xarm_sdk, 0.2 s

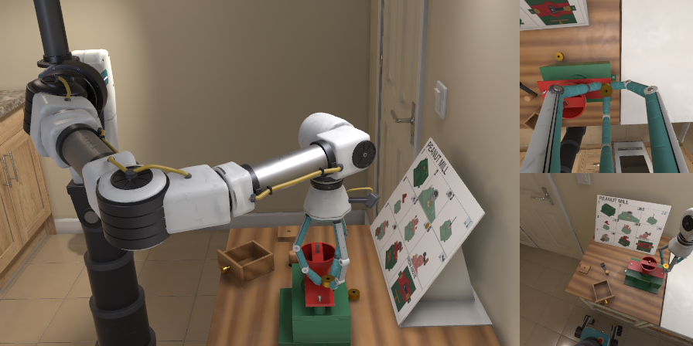R 525 -317 154, 0 0 -100, -59 -81 0, 21, tips 0 -17 198, 14 8 199, -15 9 199. Camera 430 -1231 779, -2 92 -40, 100 0 -6
arm.set_servo_cartesian([525.1, -316.9, 153.9, 180.0, -0.1, -35.9])
arm.set_gripper_position(100)
arm.move_thumb(0.0, -17.1, 198.4)
arm.move_index(13.9, 7.7, 199.1)
arm.move_middle(-14.9, 8.6, 199.1)

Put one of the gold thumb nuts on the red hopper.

arm.set_servo_cartesian([507.8, -313.9, 143.6, 180.0, 0.0, -41.4])
arm.set_gripper_position(28)
arm.move_thumb(0.0, -3.1, 194.3)
arm.move_index(-6.2, -3.8, 190.5)
arm.move_middle(6.0, -3.1, 190.4)
